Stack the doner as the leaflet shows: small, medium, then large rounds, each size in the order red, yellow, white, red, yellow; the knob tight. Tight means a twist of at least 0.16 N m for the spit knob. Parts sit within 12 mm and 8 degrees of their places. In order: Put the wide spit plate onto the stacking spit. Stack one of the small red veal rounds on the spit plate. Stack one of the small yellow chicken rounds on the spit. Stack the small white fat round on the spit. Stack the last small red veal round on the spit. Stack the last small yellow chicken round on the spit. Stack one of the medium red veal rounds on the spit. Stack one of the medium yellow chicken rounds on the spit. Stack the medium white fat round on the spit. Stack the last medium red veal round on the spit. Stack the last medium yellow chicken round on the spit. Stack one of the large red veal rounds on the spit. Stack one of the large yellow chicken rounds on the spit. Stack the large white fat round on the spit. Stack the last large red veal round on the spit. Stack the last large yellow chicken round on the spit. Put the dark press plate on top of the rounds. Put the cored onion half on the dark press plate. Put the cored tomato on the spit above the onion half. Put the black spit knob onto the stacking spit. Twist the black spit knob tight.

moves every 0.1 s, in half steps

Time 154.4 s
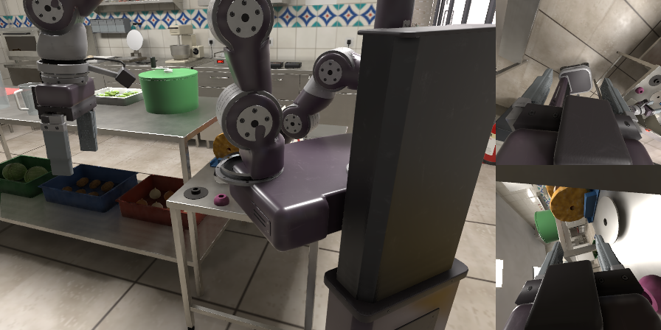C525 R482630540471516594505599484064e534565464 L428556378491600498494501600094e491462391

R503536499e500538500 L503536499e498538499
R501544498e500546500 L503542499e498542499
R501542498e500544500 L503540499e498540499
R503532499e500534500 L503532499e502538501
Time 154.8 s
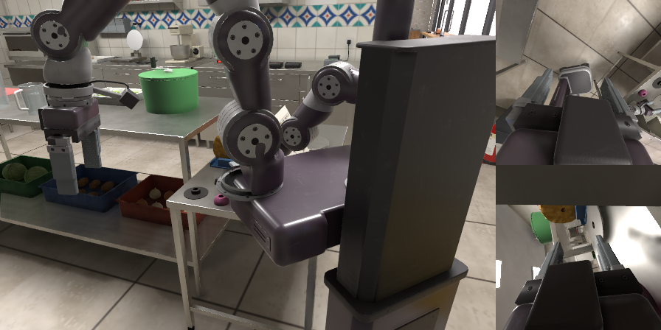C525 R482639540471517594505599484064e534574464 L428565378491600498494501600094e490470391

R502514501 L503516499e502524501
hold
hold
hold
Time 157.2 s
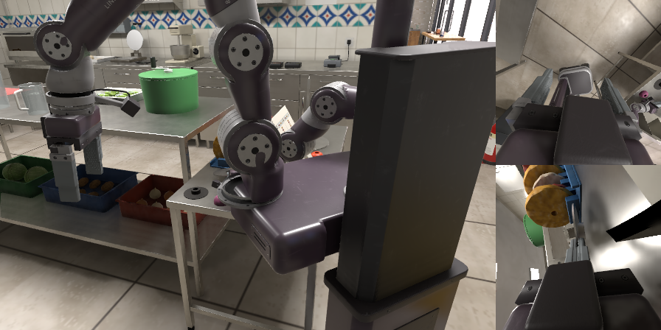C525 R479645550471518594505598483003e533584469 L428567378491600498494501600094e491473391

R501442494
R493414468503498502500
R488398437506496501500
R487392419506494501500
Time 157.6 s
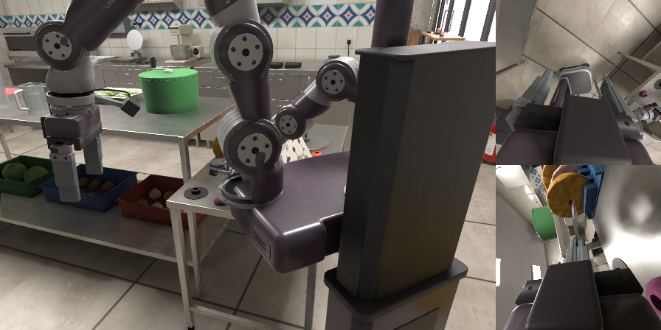C525 R477627540468517593506599484003e531566466 L428568378491600498494501600094e491473391

R492396410506492501500
R498402411506490501500
R504402412505488503500
R517396419505486503500
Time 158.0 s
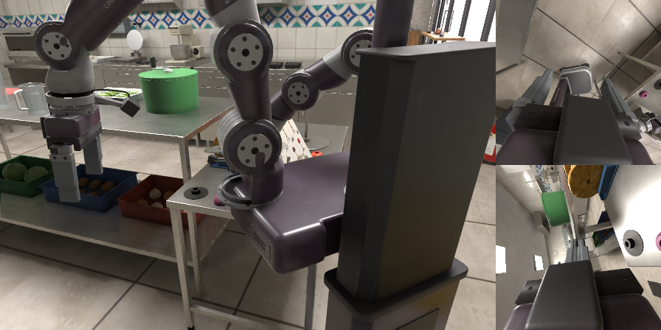C525 R477606520460515590506599486003e534543454 L428568378491600498494501600094e491473391

R532392433505484503500
R553390457505482503500e559392478 Le500498500
R572396479505480503500e570392494 Le500498500
R590412504503480502500e574404513 Le499500502
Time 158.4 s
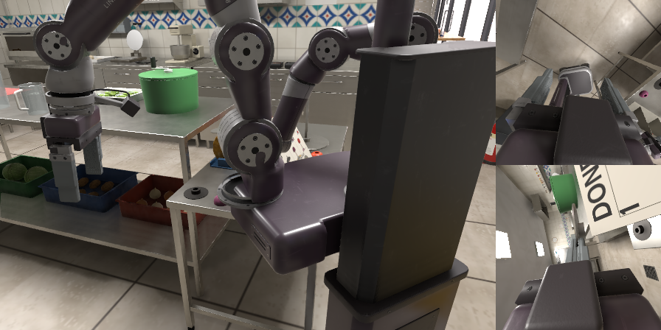C525 R490584512446513583507599489003e548519449 L428567378491600498494501600094e491473391

R605434522503482502500e567418527 Le498502499
R614452531502482501500e562434545 Le501500498
R620466532501484503500e559450557 Le501500498
R624480530500486504500e561468570 Le503500499
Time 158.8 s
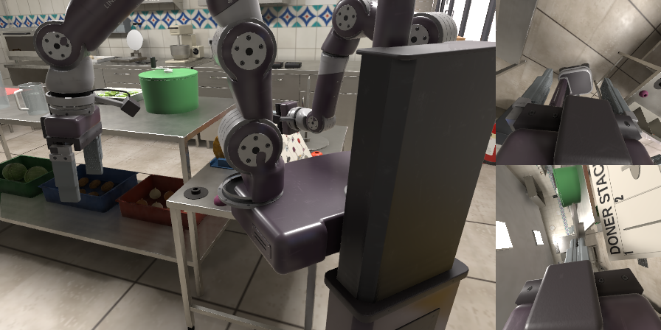C525 R511576517435513575509599490003e563503458 L428567378491600498494501600094e491473391

R628488526500488504500e575482571 Le503500499
R631492518499490506500
R630494506500492507500
R631494493503496506500
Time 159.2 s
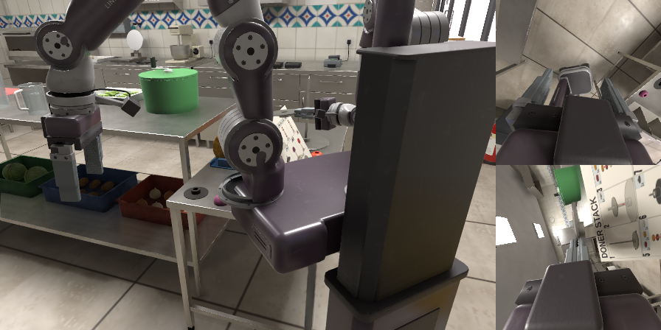C525 R543575519426512567507599490003e583500468 L428567378491600498494501600094e491473391

R628494482504498505500
R624494470502500504500
R623494460502502504500
R619492451504502505500
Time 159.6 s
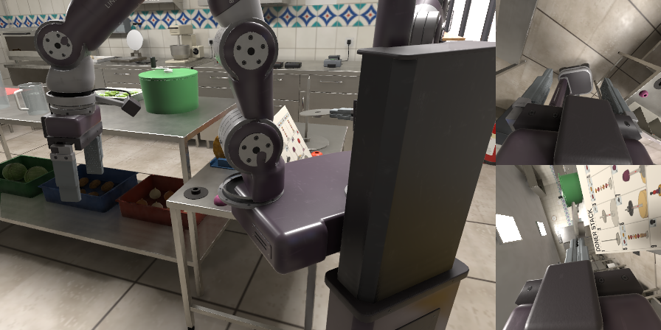C525 R567574513425511566506599491003e605501465 L428567378491600498494501600094e491473391

R616494443505504503500
R612496438505506503500
R607496435505506503500
R604496428506506501500
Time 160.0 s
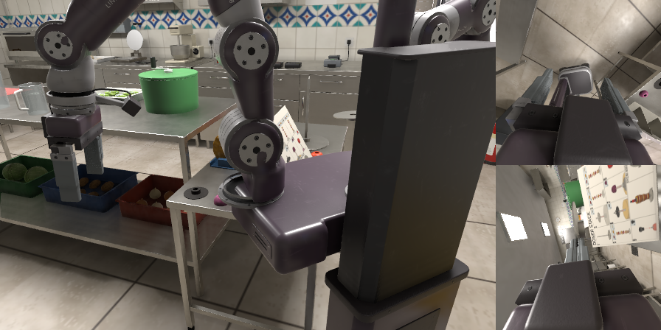C525 R595574496428508568505600493003e623502452 L428567378491600498494501600094e491473391

R596498431504506500500
R578498441504504500500e535512448
R556498456e520512461 Le500498500
R526498478502502501500
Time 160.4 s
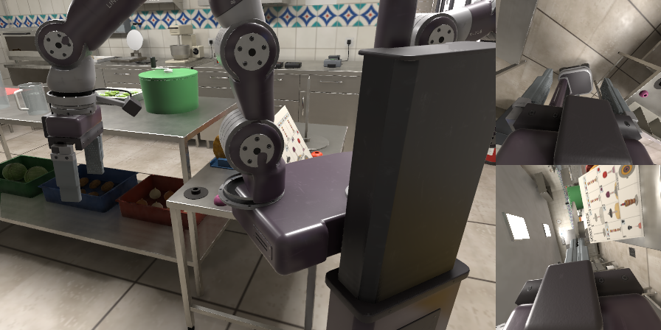C525 R610574485429507570505600495003e630505440 L428567378491600498494501600094e491473391

R506498494
L499500502
hold
hold
hold
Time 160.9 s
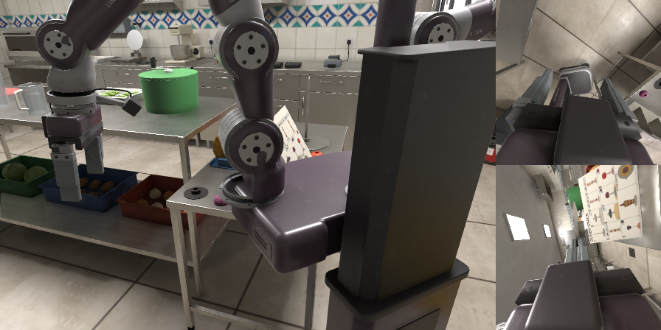C525 R610574484430508571506600495003e631505439 L428567378491600498494501600094e491473391

R499496502503500502500
R496498502
R497498501
hold
hold
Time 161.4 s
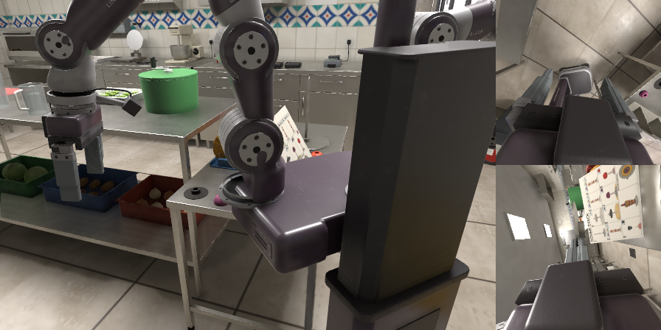C525 R610574484430507571505600495003e631505440 L428567378491600498494501600094e491473391

hold
R499494502 L500496500
R499482502e500484500 L500484500e500484500
R498466499e500468500 L497468501e497466501
R498454499e501454498 L497456501e497456501
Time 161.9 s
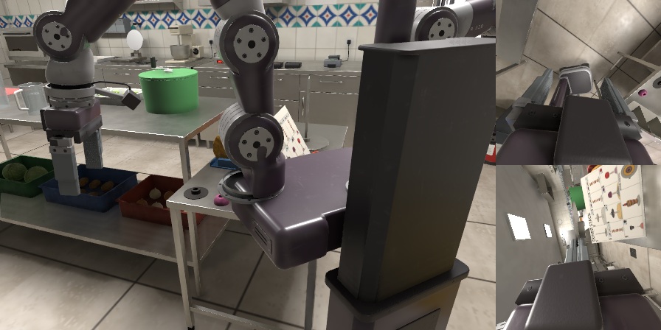C525 R610570484430507571505600495003e631501439 L428563378491600498494501600094e491469391

R500444500e498448499 L498448499e503454502
R500444500e496446500 L500446500e504454500
R500448500e498450499 L500450500e502454501
R499452502e500454500 L499454502e500456500
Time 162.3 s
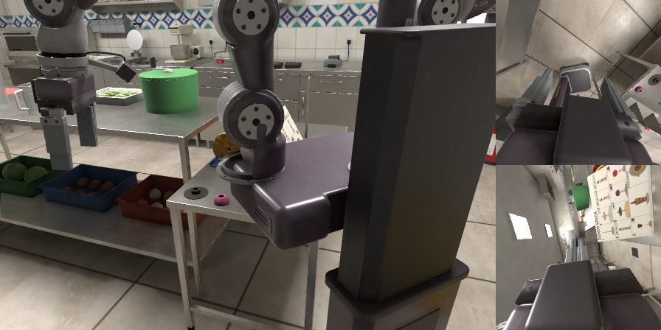C525 R610559484430507571505600495003e630490439 L428552378491600498494501600094e492459391

R497454501e502456501 L499458502e498456499
R498460499e504460500 L500462500e496456500
R500472500e511470502 L498472499e492460498
R499486502e508486502
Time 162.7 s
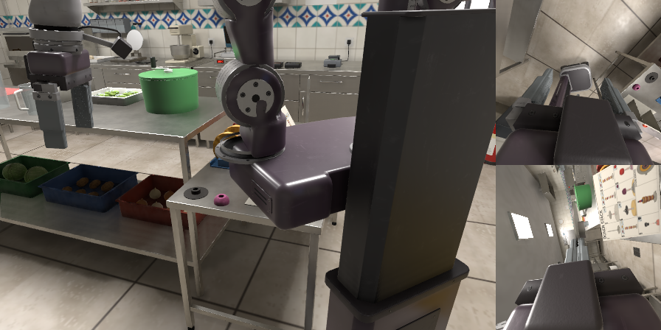C525 R610551484430507571505600495003e631482439 L428544378491600498494501600094e491450391

Re502496501
hold
hold
hold
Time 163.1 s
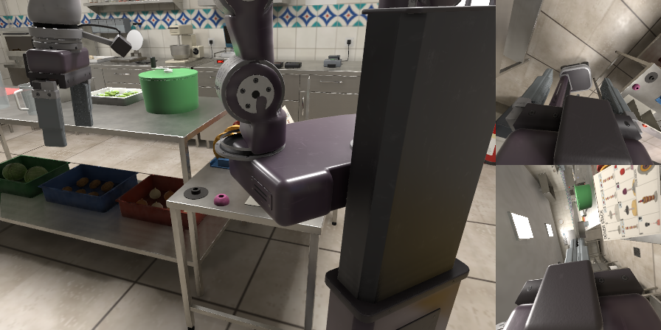C525 R610550484430507571505600495003e631481440 L428544378491600498494501600094e491449391

hold
B497494506
B492484517
B486473530
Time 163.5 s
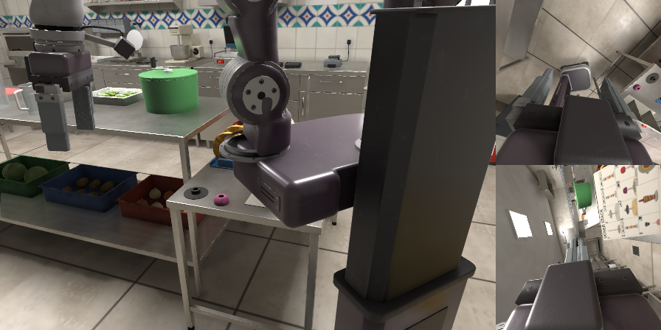C525 R610550486428507569506600495003e633481441 L431544375491600498492501600094e494449390

B481463540
B478454549
B475448556
B473444561
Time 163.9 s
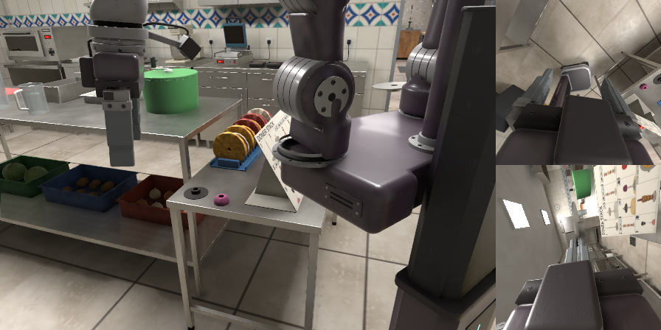C525 R621550495418507556506600496003e648482453 L462544356491600497476501597094e517449382

B473442563
B474443561
B475447557
B477452552
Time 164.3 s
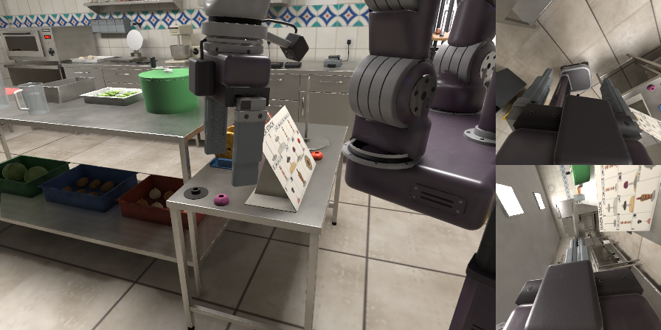C525 R630550507409507541506600498003e663481471 L499543342492600495459501591094e548449377

B481461543
R492496498 B485470533
B491482520
B496492509
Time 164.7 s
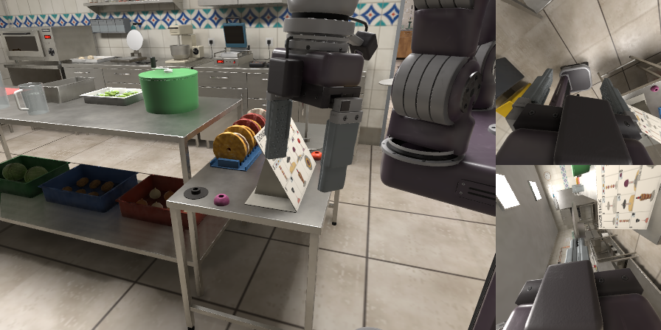C525 R633551513406507533506600498003e670481482 L516543338492600494451501587094e565449376

B500494503
B502489504
B504481507
B506472511
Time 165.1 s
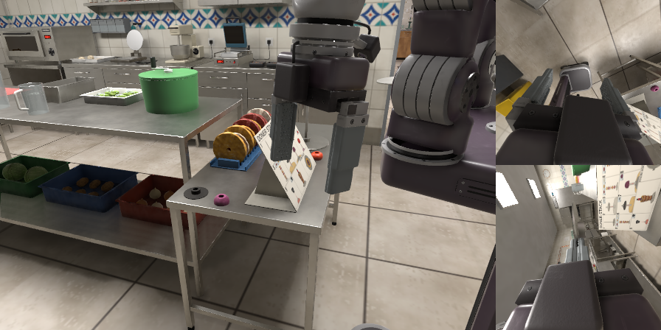C525 R633550518405507531507600499003e672481487 L519544340493600495450501586094e568449380

B507464514
B508457517
B510451519
B511445522
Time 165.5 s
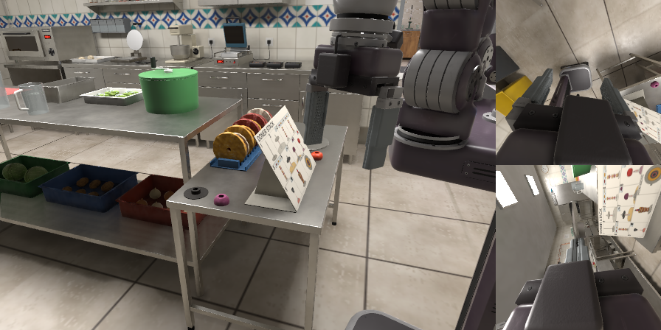C525 R637550537404507526507600499003e676481506 L533544353493600494445501584094e578449394

B512440524
B513436526
B514434526
B514432527
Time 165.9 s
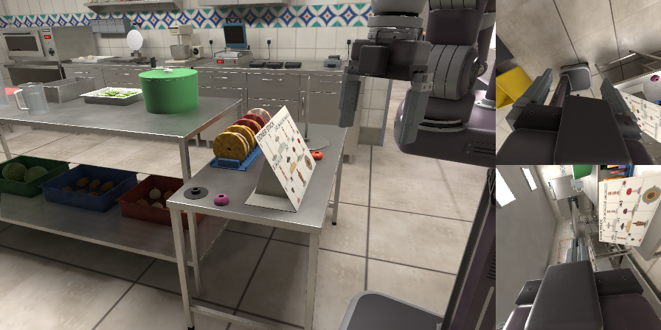C525 R640550564402507518507600499003e681481535 L551544373493600493439501579094e592449416

B514431528
B514432527
B514432527
B513436526
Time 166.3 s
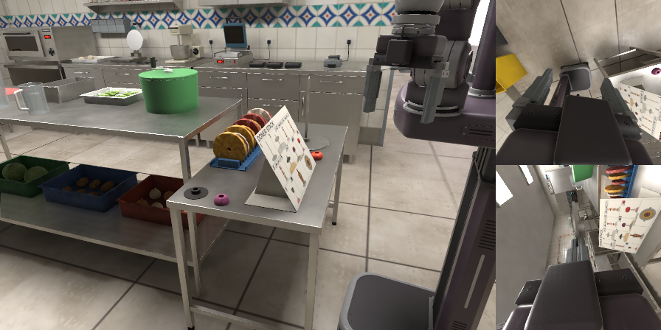C525 R641550593401507510507600500003e685481568 L568544395494600493432501574094e606449442

B512439525
B512442523
B511447521
B509453519
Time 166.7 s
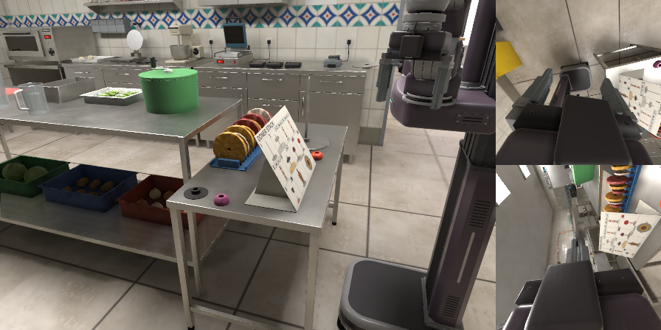C525 R640550614400507504507600500003e685481595 L579543412494600492428501569094e615449464

B507461516
B506469513
B505475510
B503484506
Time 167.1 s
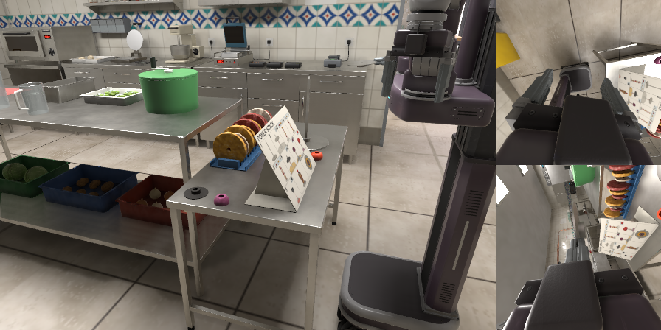C525 R638550629400507500507600500003e684481611 L586544424495600492425501566094e620449477

B502492503
B505497501
B514497500
B526495499
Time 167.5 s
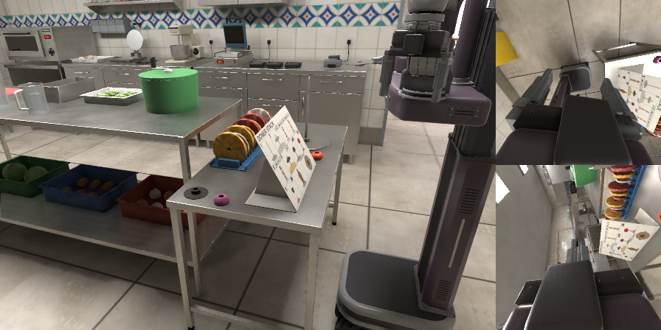C525 R637550630400507499506600501003e682481614 L586544425494600493425501566094e618449480

B538493499
B548491499
R494500503499500502500 B556489500
R497498501 B560488500
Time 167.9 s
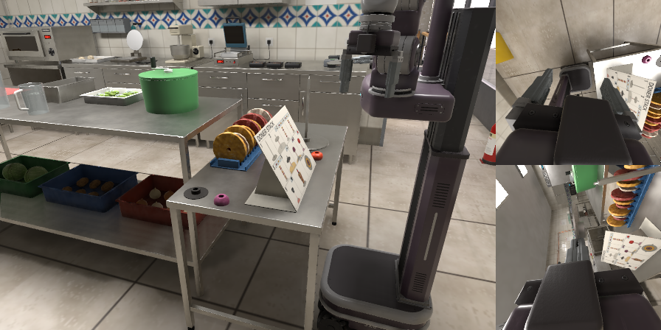C525 R615550643400507500507600500003e665481625 L564544439495600492425501566094e601449491

B562487499
B560488499
B557489499
B550490499
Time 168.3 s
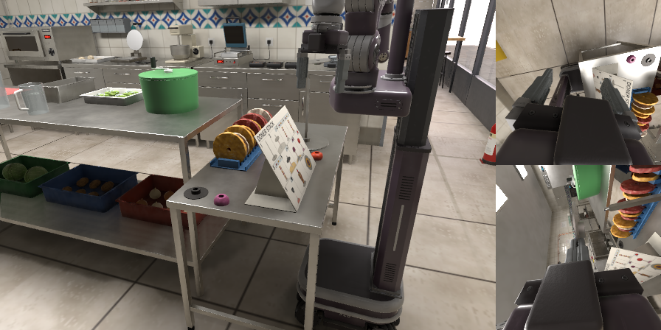C525 R593550657400507500507600500003e642482639 L541544453495600492425501566094e578449505

B541491500
B529494500
B517497500
hold
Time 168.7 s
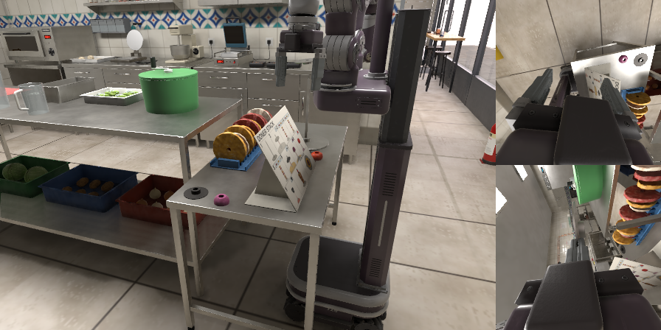C525 R583551663400507500507600500003e631482646 L531544459495600492425501566094e566449512

L506500494
hold
hold
hold
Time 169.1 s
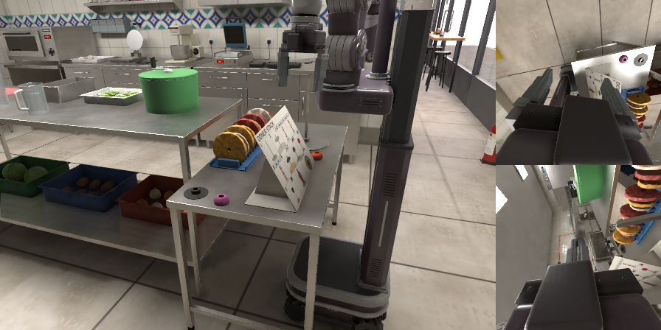C525 R584550662400507500507600500003e630482646 L532544458495600492425501566094e566449512

R494526503
R495550504499498502500
R496552502
R497544501
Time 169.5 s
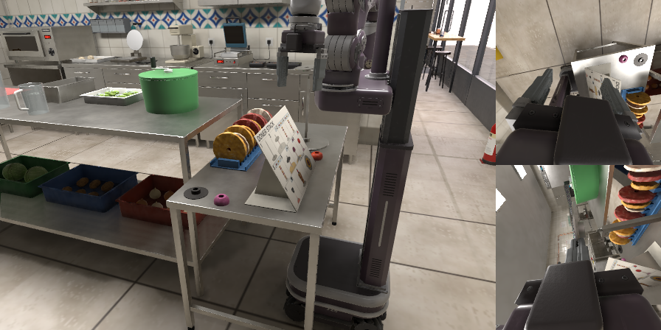C525 R583560663400506499506600500003e633489651 L532544458495600492425501566094e566449512

R497524498
hold
hold
hold
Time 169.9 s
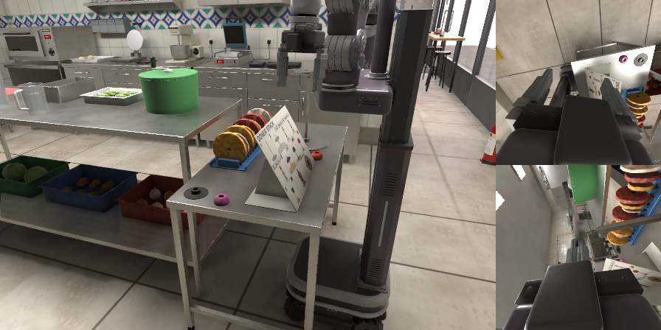C525 R583562663400507499507600500003e634492652 L532544458495600492425501566094e566449512

R500498500
hold
R507498500501500503500
R518498497501500505500
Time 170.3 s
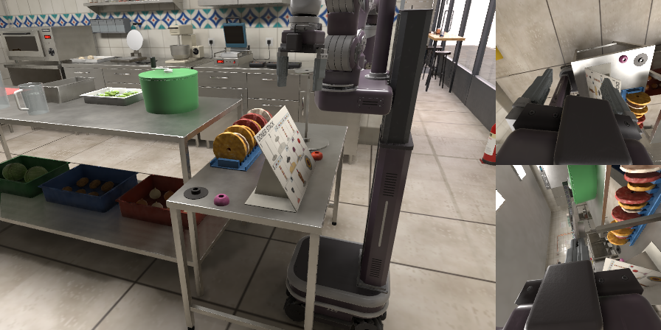C525 R584562663400506499506600500003e634492652 L532544458495600492425501566094e566449512

R520502498500500507500
R510508499
R500520500
R497536498
